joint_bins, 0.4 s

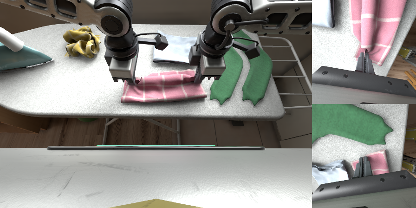R joints 82 42 -97 120 -101 82 -11, 354 -128 896, 0 0 -100, -100 0 0, 2. L joints 99 26 -114 117 88 -68 -6, 346 73 899, 0 0 -100, -100 9 0, 2. Torso joints 426. Base. Head 0 66. Camera 99 0 1275, 41 0 -91, 0 -100 0

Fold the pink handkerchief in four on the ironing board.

137 131 124 146 112 127 145 0 137 132 127 147 107 128 155 0 128 128 128 128 128 128
